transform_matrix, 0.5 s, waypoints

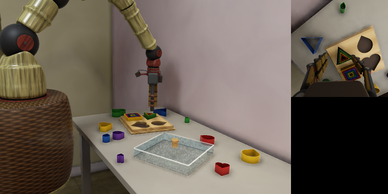R 673 126 80, 0 0 -100, -56 -83 0, 85. Base. Camera -90 -1054 446, 51 83 -22, 86 -52 2
matrix: 0.826 -0.564 -0.001 0.673 -0.564 -0.826 -0.002 0.126 0.000 0.002 -1.000 0.080; gripper: 0.085
base: 0.000 0.000 0.000

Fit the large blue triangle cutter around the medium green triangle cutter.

matrix: 0.995 -0.097 -0.003 0.780 -0.097 -0.995 0.000 0.179 -0.003 0.000 -1.000 0.063; gripper: 0.087
